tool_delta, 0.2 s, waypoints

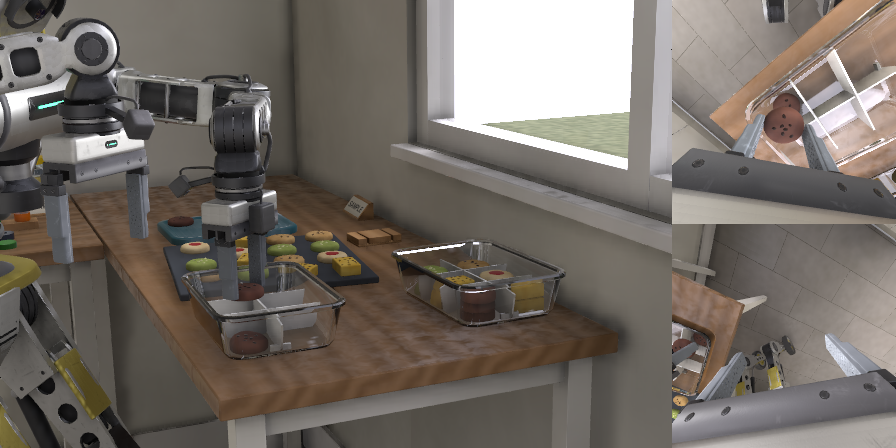R -264 268 1116, 1 100 0, -50 0 -86, 110. L -134 391 1348, 1 100 0, 49 0 87, 53. Base. Camera 1268, -1 22 97, 100 3 0

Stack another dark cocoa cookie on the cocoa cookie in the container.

R500500500501499499500 L501503535500500500499 B500501500
